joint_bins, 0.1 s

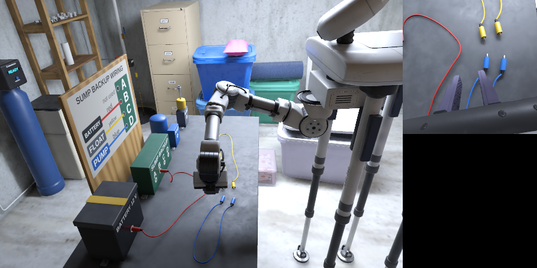R joints 10 110 -99 98 -74 106 -5, 646 224 90, 1 -47 -88, -100 0 -1, 30. Torso joints 598. Base. Camera 618 986 776, 5 -86 -51, -100 -2 -7

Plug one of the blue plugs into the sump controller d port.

132 128 127 132 134 124 143 69 127 128 128 128
